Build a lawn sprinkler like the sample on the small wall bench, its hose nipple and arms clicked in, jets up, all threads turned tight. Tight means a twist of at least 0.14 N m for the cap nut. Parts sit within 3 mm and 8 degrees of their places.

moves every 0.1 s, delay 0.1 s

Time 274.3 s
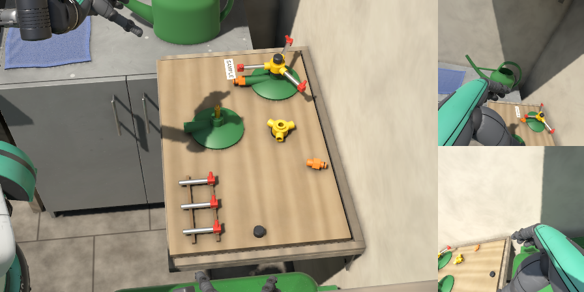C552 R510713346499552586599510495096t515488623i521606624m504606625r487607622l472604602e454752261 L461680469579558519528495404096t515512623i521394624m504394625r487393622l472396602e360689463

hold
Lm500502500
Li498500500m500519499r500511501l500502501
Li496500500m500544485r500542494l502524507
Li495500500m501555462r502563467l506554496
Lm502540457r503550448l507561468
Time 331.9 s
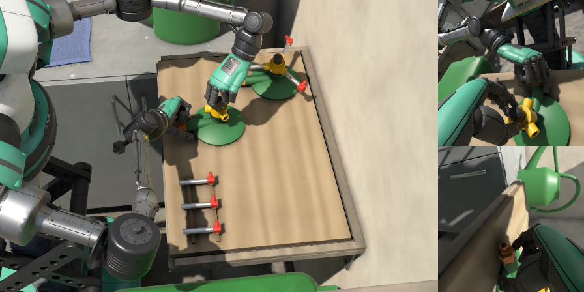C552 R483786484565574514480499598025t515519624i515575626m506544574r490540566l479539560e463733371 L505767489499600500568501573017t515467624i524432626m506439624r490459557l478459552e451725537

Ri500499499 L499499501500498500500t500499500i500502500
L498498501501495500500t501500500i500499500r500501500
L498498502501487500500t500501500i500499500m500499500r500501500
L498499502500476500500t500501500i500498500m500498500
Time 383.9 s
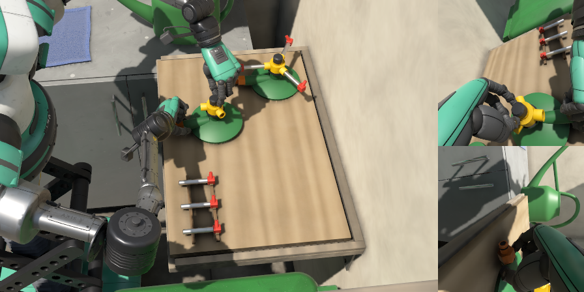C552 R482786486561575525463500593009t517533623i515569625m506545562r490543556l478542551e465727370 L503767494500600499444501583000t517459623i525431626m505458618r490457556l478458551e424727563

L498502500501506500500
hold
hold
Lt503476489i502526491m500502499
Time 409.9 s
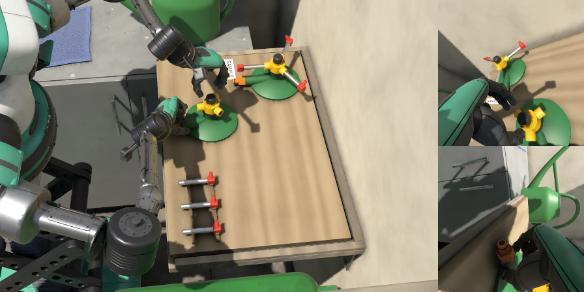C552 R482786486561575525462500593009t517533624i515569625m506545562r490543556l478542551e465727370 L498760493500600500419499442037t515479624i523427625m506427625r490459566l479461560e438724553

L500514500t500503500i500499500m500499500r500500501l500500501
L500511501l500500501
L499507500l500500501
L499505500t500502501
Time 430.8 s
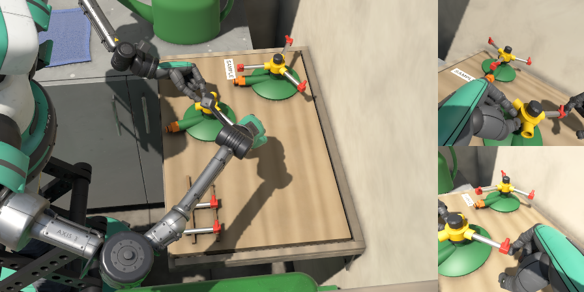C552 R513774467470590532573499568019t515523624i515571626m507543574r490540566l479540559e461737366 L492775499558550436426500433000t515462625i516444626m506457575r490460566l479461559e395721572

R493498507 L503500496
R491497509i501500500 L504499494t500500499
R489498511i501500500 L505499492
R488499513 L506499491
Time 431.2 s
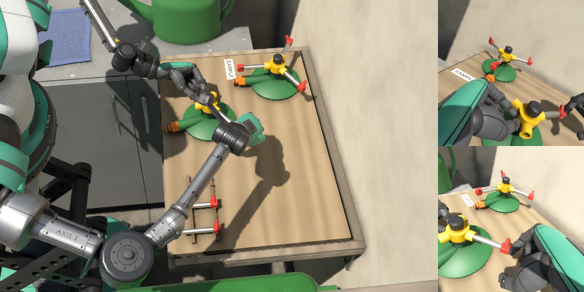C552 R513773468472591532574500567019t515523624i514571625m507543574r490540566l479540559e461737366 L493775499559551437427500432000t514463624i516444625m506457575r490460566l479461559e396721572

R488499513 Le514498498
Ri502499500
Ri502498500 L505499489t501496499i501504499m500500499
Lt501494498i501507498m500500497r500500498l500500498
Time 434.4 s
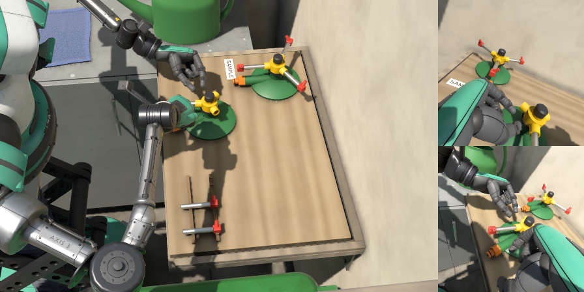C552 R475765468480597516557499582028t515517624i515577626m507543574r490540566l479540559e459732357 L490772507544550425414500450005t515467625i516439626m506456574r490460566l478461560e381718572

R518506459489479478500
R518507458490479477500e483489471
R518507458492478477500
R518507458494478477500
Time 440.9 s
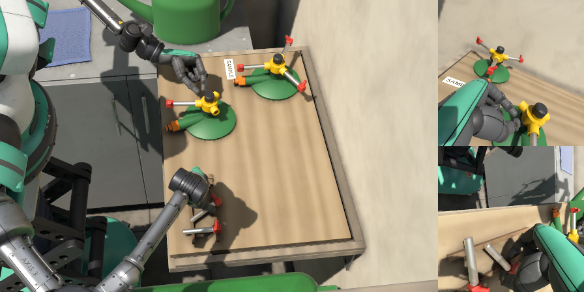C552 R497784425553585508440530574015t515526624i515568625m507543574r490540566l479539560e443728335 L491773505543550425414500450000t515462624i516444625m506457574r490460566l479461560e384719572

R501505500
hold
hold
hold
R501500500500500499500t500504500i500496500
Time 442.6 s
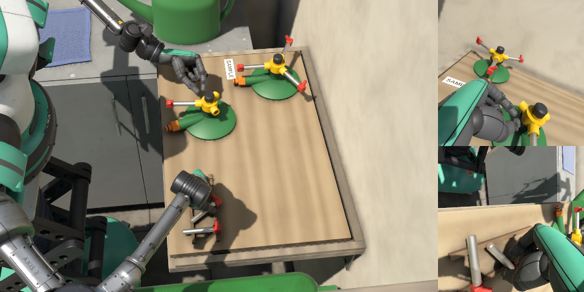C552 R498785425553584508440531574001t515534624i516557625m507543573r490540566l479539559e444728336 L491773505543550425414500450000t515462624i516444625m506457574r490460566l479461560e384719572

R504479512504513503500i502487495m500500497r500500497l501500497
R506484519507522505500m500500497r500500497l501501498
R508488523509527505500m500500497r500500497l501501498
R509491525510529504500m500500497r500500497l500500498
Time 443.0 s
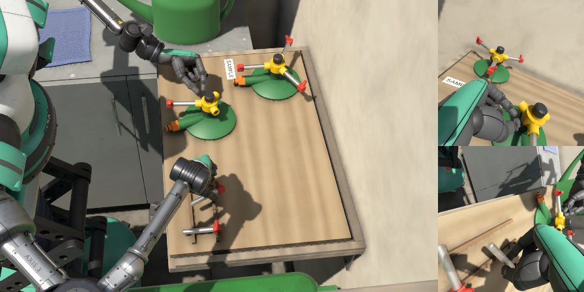C552 R500777431550587502459522588000t515535624i516557625m507544569r490540561l479540556e446727337 L491773505543550425414500450000t515462624i516444625m506457574r490460566l479461560e384719572

R510494526510529503500m500500497r500500497l500500498e511500512
R510496527511529502500
R509496527511529501500m500500497r500501498l500501498
R508497526511529499500
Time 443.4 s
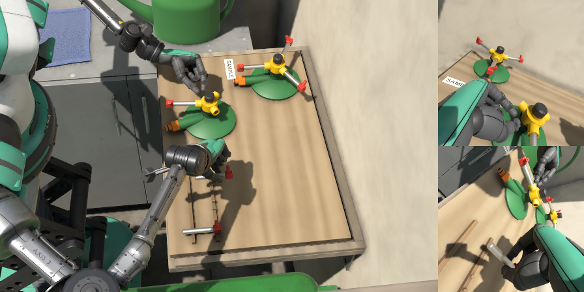C552 R503775440545589495494508599000t515535624i516557625m507544566r491540559l479540553e450727343 L491773505543550425414500450000t515462624i516444625m506457574r490460566l479461560e384719572

R509496526511529498500
R509497527511529497500m500501498r499501499l500501499
R509497527510530495500
R509497527509530494500
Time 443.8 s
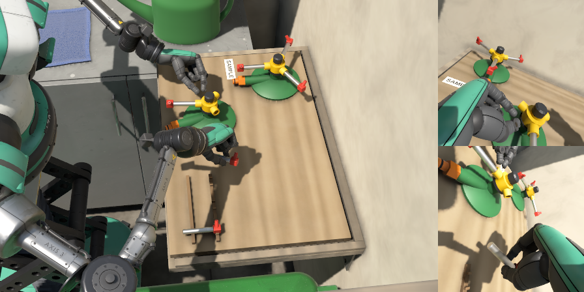C552 R508773453543590490541490590000t515535624i516557625m507544563r490541557l478542552e455733352 L491773505543550425414500450000t515462624i516444625m506457574r490460566l479461560e384719572

R508497527509529494500r500501499
R507498526508529493500e511515545
R505499524507526492500e509512546
R502499522505522493500e506510543
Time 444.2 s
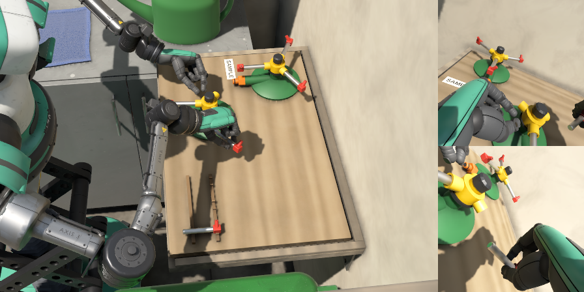C552 R511772464544588483574475563000t515535624i516557625m507545563r490542556l478542551e460741369 L491773505543550425414500450000t515462624i516444625m506457574r490460566l479461560e384719572

R498501519503515495500
R496502517501508497500
R497502509500504498500
R499501503
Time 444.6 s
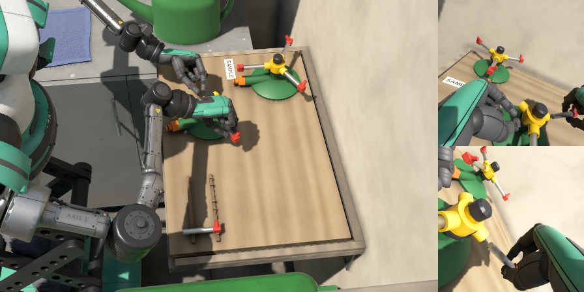C552 R510773472546586479582468547000t515535624i516557625m507545563r490542556l478542551e462745384 L491773505543550425414500450000t515462624i516444625m506457574r490460566l479461560e384719572

hold
hold
R497500502503499499500 L502501497
R495501504505500497500 L504503495499501499500
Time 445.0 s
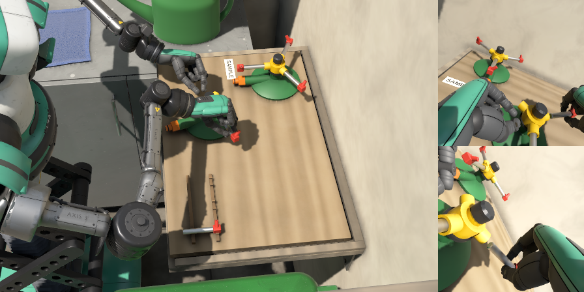C552 R510773472546586479582467546000t515535624i516557625m507545563r490542556l478542551e462745385 L491773505543550425414500450000t515462624i516444625m506457574r490460566l479461560e384719572

R496501505504500497500 L504503494
R497500505 L503502495
R497500505 L502502497
R496500506 L501502498
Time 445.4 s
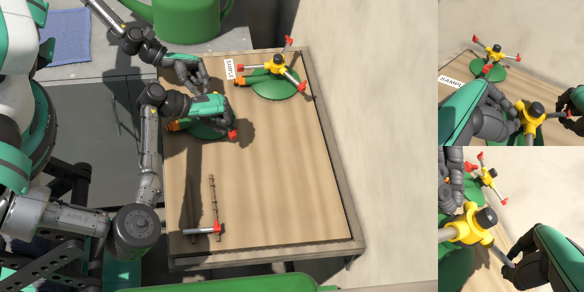C552 R509773474549585483581462544000t515535624i516557625m507545563r490542556l478542551e461747385 L493775502543549424413500451000t515462624i516444625m506457574r490460566l479461560e388719573

R496500506502501501500 L501501498
R497501505503501502500 L501500498
R498501503503500502500
R499501502
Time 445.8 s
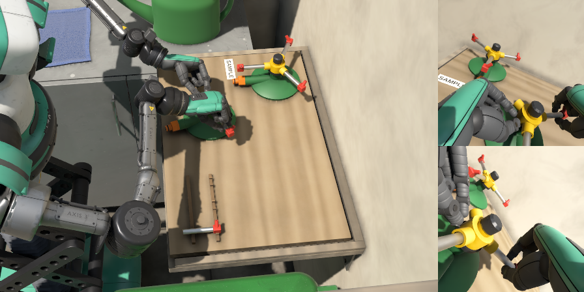C552 R507774477548587484582462543000t515535624i516557625m507545563r490542556l478542551e461747387 L493775502543549424413500450000t515462624i516444625m506457574r490460566l479461560e389720573

R500500501501500501500
L499499500
hold
hold
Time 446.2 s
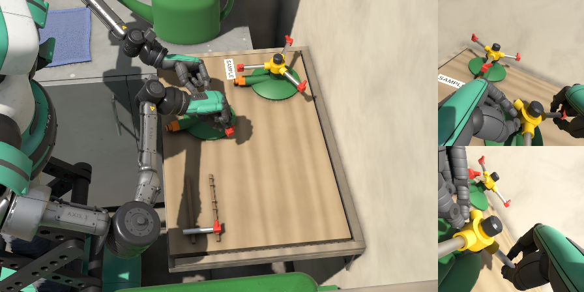C552 R507774477546588486583463542000t515536624i516557625m507545563r490542556l478542551e461748388 L493775502543549424413500450000t515462624i516444625m506457574r490460566l479461560e389720573

Rt502510497i502489497r500501500
Rt501503499i501496499
Rt500499500i500501500r500499500
Rt500499500r500499500
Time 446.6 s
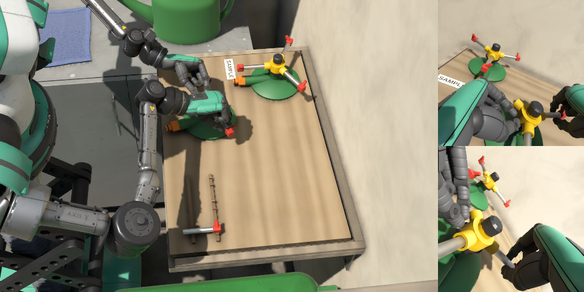C552 R507774477546588486583463542001t515535624i516557626m507545563r490543556l478542551e461748388 L493775502543549424413500450000t515462624i516444625m506457574r490460566l479461560e389720573

Rt500498500i499502500
Rt500498500i499502500
Rt500494500i499506500m500500502r500500501l500499501
Rt500490500i499511500r500498503l500500503
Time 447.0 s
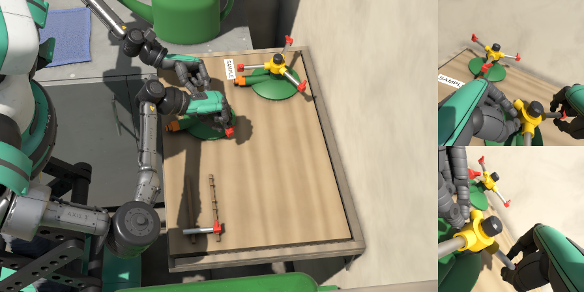C552 R507774477546588486583463542005t515532624i516560625m507545563r490542556l478542551e461748388 L493775502543549424413500450000t515462624i516444625m506457574r490460566l479461560e389720573

Rm499499507r500499506l500498505
Ri500506500m499499504l500499503
Rm500498505r500500503l501498504
Rm500499504r500500502
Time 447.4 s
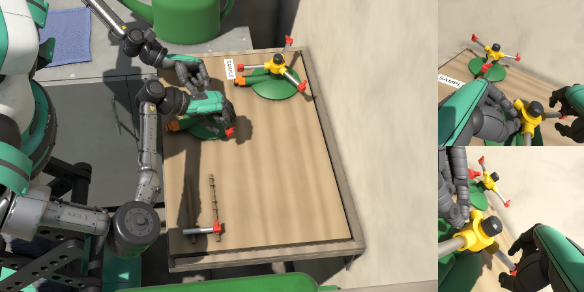C552 R507774477546588486583463542019t515523624i515570625m506544568r490540562l478540556e461748388 L493775502543549424413500450000t515462624i516444625m506457574r490460566l479461560e389720573

Rr500500502l501499503
Rm500500502r500500502 L500500500501501501500
R500500499500500502500m500501502r500500502 L500500500501502501500
R503498495498498510500r500500502l500500501
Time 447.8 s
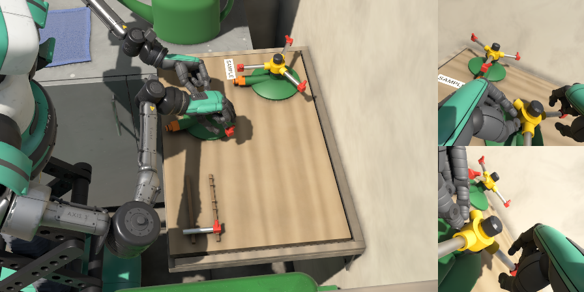C552 R507774477546588486583463542019t515523624i515571625m506542572r490540564l479539559e461748388 L493775502542550424413500451000t515462624i516444625m506457574r490460566l479461560e389720573

R507497492496497520500m500501502e505488498
R509496490495496525500
R509496489498495525500 L500500500
R512498482513496524500
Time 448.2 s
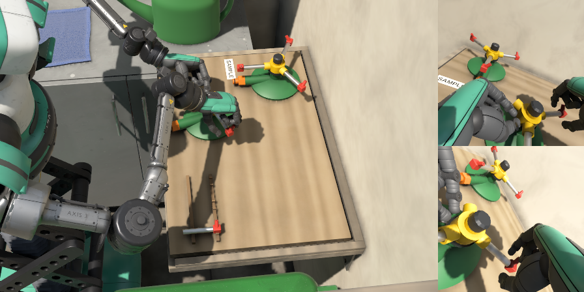C552 R509773474520596482587491548020t515523624i515571625m506543574r490540566l479539560e462744387 L493775502541550424412500452000t515462624i516444625m506457574r490460566l479461560e389719573

R513501474529498523500
R503503473535500521500
R492503478533500518500
R489502489523500512500
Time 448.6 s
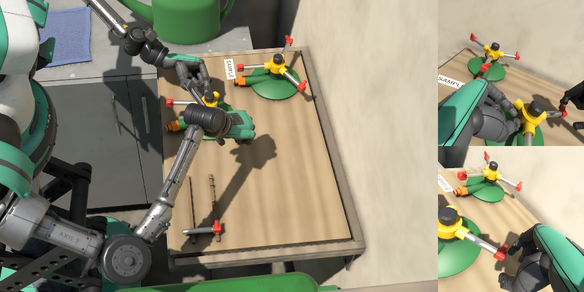C552 R511774465488597522587500550020t515523624i515571625m506544574r490540566l479539560e457750373 L493775502541550424412500452000t515462624i516444625m506457574r490460566l479461560e389719573

R491501497513501507500
hold
R498500501502500501500
R499500500
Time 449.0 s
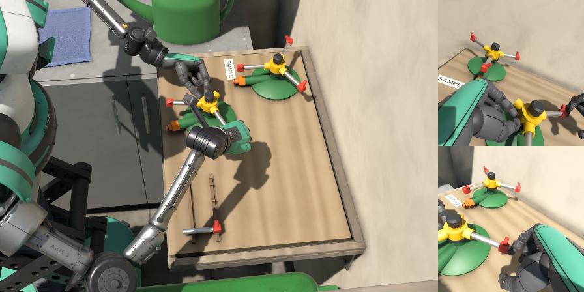C552 R507774464479590538587499549020t515523624i515571625m506544574r490540566l479539560e451757366 L493775502541550424412500452000t515462624i516444625m506457574r490460566l479461560e389719573

hold
hold
R500500500
R500500501499500500500
R499499503499501500500 L501500499499500499500
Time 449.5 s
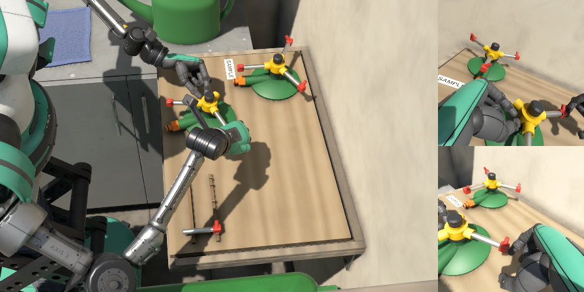C552 R507774464479590539587499549020t515523624i515571625m506544574r490540566l479539560e451757366 L493775502541550424412500452000t515462624i516444625m506457574r490460566l479461560e389719573

R498499505 L502500498
R496498506 L502500497
R495498507 L502500496
R494498509 L502499495t501495499i501504499
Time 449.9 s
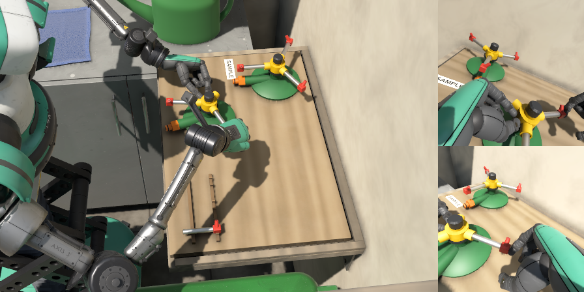C552 R507773466479590538588500548020t515523624i515571625m506544574r490540566l479539560e451757367 L494775501542549424412500452000t515463624i516445625m506457574r490460566l479461560e390720573

R493498512 L503499493t501493498i501505498m500500498r500499498l500500498
R492498514 L503500491m500500497
R491499514 L503500489m500500497r500500497l501500497
R490499513i502497500 Lm500500497r500500498
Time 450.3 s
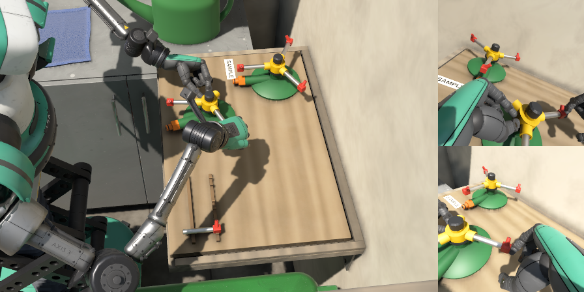C552 R507773467481591537589500546021t515523624i514573626m506544574r490540566l479539560e452757368 L495775502543550425413500451000t514463624i516446624m506456572r490459564l478461558e391720573

Ri502495500
R491499512i503494500 Lm500500499
Ri503493499
R494499509t500494500i503499499 L502499491t502494498i500503499
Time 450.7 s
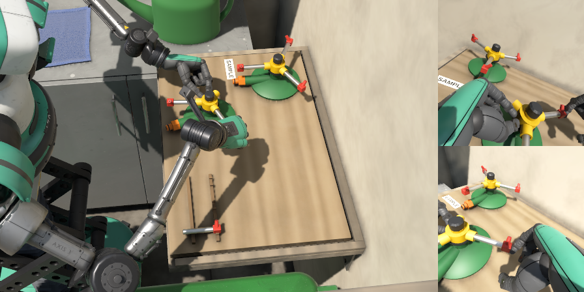C552 R506773467481591537589500545022t515523624i513575626m506544574r490540566l479539560e452757368 L495775502543550425413500450000t513463624i516446624m506456570r490459562l479461556e391720573

R497500504i503500500 L501499496t502499499i500499500m500500502r500500502l500500501
R500500499i504501500 L499499501t502503500i499495501l500500502
R503500493i504500500e500497493 L497497506t502506501i499493501m500500502
R508500494i503501500 L494491509i499493502m500500502r499500502l500500502
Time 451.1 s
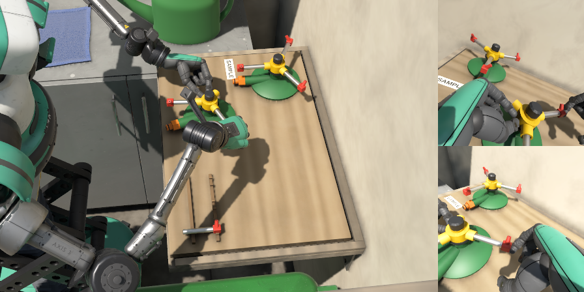C552 R507773467480590538588500547027t515517624i515575625m506544574r490540566l479539560e452757368 L494775502542549424412500452000t514462623i516445624m506456571r491460564l479461557e390719573

R514499499i500502500 L492482508m500500502
R512497508i498502500 L491476507500499500500t500501500i500499500
R503499514i497501500 L491475509500498500500m500500501r500500501
R491500512 L492480507500498500500
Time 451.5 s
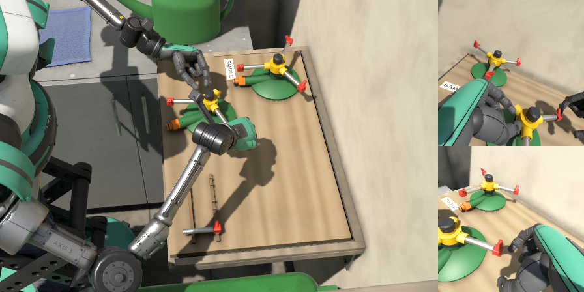C552 R511773466479590538587500549028t515517624i517576625m506544574r490540566l479539560e453755369 L492770505542549424412500452005t515467624i515439626m506456573r490460565l479461559e382718572

R482499501500499500500 L495488504
R472500491501498500500 L498495501
R463500486502496501500 L500498500
R455499489502494501500
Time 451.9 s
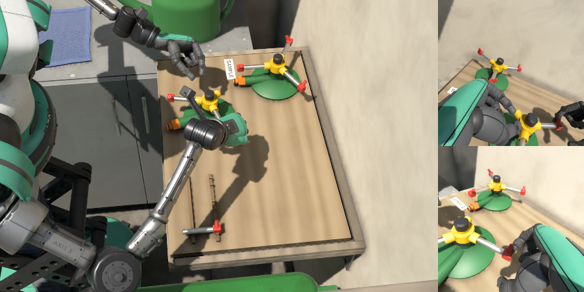C552 R504773468479590538587499550029t515517624i515577625m506544574r490540566l479539560e451757367 L489763508544550425414500450004t515467624i516439625m506456574r490460566l479461559e376716572

R448499498502493502500
R447500511502493502500
R450501524502493502500e496508505
R459500532502494502500
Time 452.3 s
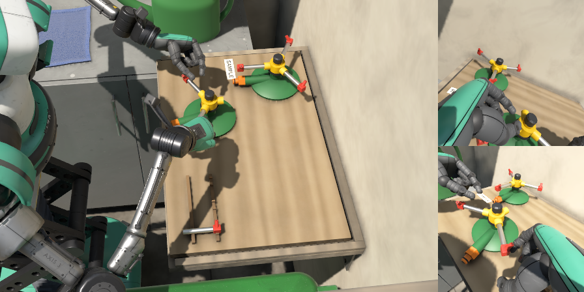C552 R483773467474588539582499557029t515517624i515577625m506544574r490540566l479539560e445761360 L489763508544550425414500450004t515467624i516439625m506456574r490460566l479461559e376716572

R471500536502494502500
R482500533502495502500
R490500525501497501500
R496493512501498500500
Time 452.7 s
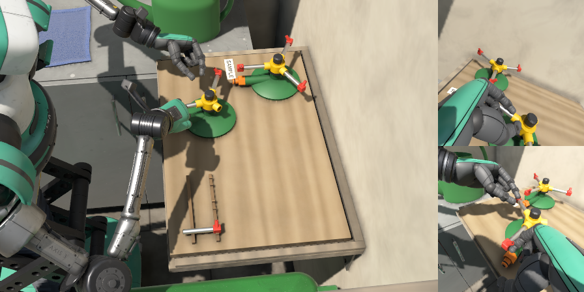C552 R469773480469587539577499564029t515517624i515577625m506544574r490540566l479539560e447764369 L489763508544549425414500450004t515467624i516439625m506456574r490460566l479461559e376716572

R499482497
R505478480496495496500
R512482464489487490500
R518490454486481484500
